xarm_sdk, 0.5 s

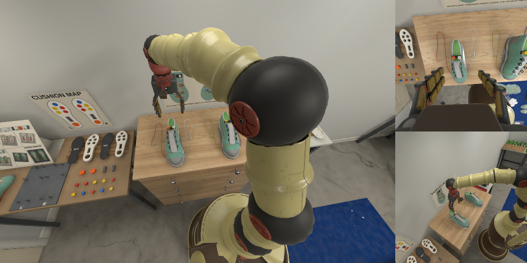R 535 236 1223, 0 -1 -100, -3 -100 1, 92. Camera 45 189 1730, 57 -10 -82, -16 -99 1
arm.set_servo_cartesian([534.5, 236.0, 1222.7, 179.5, 0.3, -1.6])
arm.set_gripper_position(592)

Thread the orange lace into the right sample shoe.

arm.set_servo_cartesian([576.1, 333.4, 1143.0, 180.2, -0.1, -2.8])
arm.set_gripper_position(158)
